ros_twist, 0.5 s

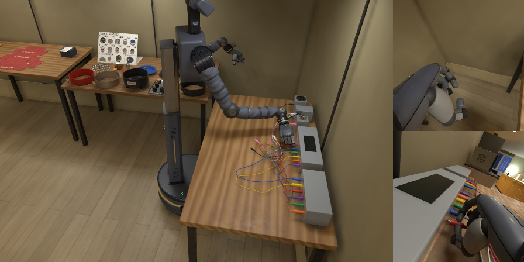R 558 -481 883, 22 -45 -87, -29 -88 38, 0, tips 18 35 106, 20 56 108, 7 45 63, -10 43 55, -22 42 51. L 440 350 1024, 14 -31 -94, -91 -42 0, 12, tips 17 -27 107, 17 -66 108, 6 -44 74, -10 -40 66, -21 -39 60. Base. Camera -181 -1757 2032, 11 79 -60, 99 -14 -1

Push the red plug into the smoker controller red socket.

right_twist: {linear: {x: 0.002, y: 0.002, z: 0.000}, angular: {x: 0.00, y: 0.00, z: 0.00}}
right_gripper: {position: 0.000}
right_thumb: {thumb_x: 0.005, thumb_y: 0.026, thumb_z: -0.022}
right_index: {index_x: 0.007, index_y: -0.022, index_z: -0.022}
right_middle: {middle_x: 0.000, middle_y: 0.000, middle_z: 0.000}
right_ring: {ring_x: 0.000, ring_y: 0.000, ring_z: 0.003}
right_little: {little_x: 0.000, little_y: 0.000, little_z: 0.000}
left_twist: {linear: {x: 0.000, y: 0.000, z: 0.000}, angular: {x: 0.00, y: 0.00, z: 0.00}}
left_gripper: {position: 0.012}
left_thumb: {thumb_x: 0.000, thumb_y: 0.000, thumb_z: 0.000}
left_index: {index_x: 0.000, index_y: 0.000, index_z: 0.000}
left_middle: {middle_x: 0.000, middle_y: 0.000, middle_z: 0.000}
left_ring: {ring_x: 0.000, ring_y: 0.000, ring_z: 0.000}
left_little: {little_x: 0.000, little_y: 0.000, little_z: 0.000}
cmd_vel: {linear: {x: 0.000, y: 0.000}, angular: {z: 0.000}}
